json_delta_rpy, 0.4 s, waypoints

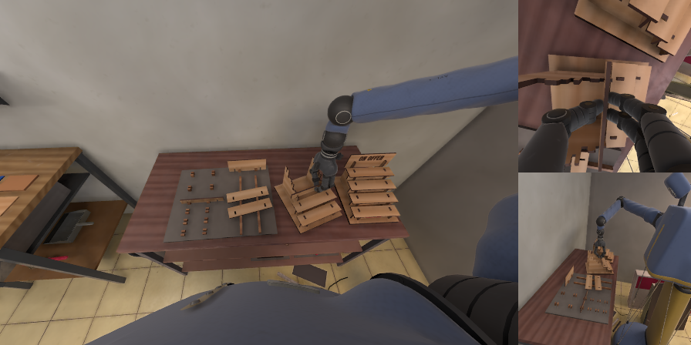R 570 -303 133, -10 -2 -100, -94 -34 10, 0, tips 0 -11 176, 15 12 177, -15 11 177. Camera 133 -11 789, 62 -3 -78, -5 -100 0

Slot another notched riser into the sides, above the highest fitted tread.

{"arm": {"position": {"x": -0.1, "y": 0.6, "z": -12.9}, "rotation": {"roll": -0.1, "pitch": -1.4, "yaw": -0.7}, "thumb": {"thumb_x": 0.0, "thumb_y": 21.8, "thumb_z": -12.1}, "index": {"index_x": 0.0, "index_y": -18.5, "index_z": -8.9}, "middle": {"middle_x": 0.0, "middle_y": -17.2, "middle_z": -8.3}}}
